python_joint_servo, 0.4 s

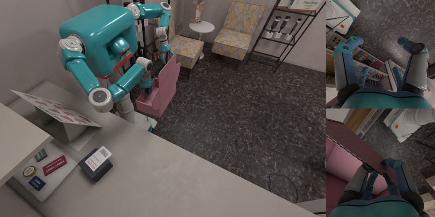R joints 61 40 -61 116 73 -99 -6, 369 -133 1001, 1 -2 -100, 2 100 -2, 0, tips 0 -3 122, 11 0 122, 0 4 122, -7 0 123. L joints 38 77 -57 143 55 -80 -14, 319 301 979, 26 0 -97, -1 100 0, 96, tips 0 54 123, 55 0 123, 0 -55 123, -55 0 123. Torso joints 554. Base. Camera 744 -697 1696, -26 56 -79, 90 43 1
right.servo_j([1.065, 0.692, -1.073, 2.027, 1.270, -1.730, -0.102])
right.gripper.move(0.000)
right.move_thumb(0.000, -0.003, 0.122)
right.move_index(0.011, 0.000, 0.122)
right.move_middle(0.000, 0.004, 0.122)
right.move_ring(-0.007, 0.000, 0.123)
left.servo_j([0.667, 1.344, -0.989, 2.491, 0.957, -1.392, -0.240])
left.gripper.move(0.096)
left.move_thumb(0.000, 0.054, 0.123)
left.move_index(0.055, 0.000, 0.123)
left.move_middle(0.000, -0.055, 0.123)
left.move_ring(-0.055, 0.000, 0.123)
torso.move(0.554)
base.move(0.000, 0.000, 0.000)

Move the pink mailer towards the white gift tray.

right.servo_j([1.064, 0.694, -1.072, 2.040, 1.267, -1.732, -0.093])
right.move_thumb(0.000, 0.015, 0.106)
right.move_index(-0.015, 0.000, 0.102)
right.move_middle(0.000, -0.022, 0.098)
right.move_ring(0.021, 0.000, 0.098)
left.servo_j([0.665, 1.347, -0.988, 2.500, 0.953, -1.394, -0.234])
left.move_index(0.056, 0.000, 0.123)
base.move(-0.005, 0.001, -0.018)
